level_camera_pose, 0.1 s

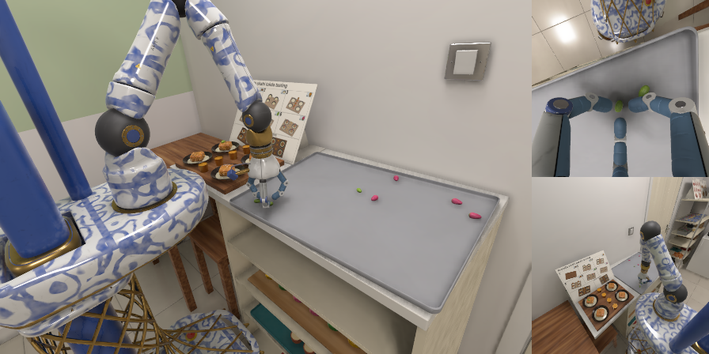R -42 442 702, 1 100 1, 11 -1 99, 26, tips 0 -21 133, 18 10 132, -18 10 133. Base. Camera 460, -5 46 89, 99 11 0
R489610426501600501511499599026t500500500i500500500m500500500 B500500500

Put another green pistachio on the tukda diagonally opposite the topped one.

R489610426501600501549499587026
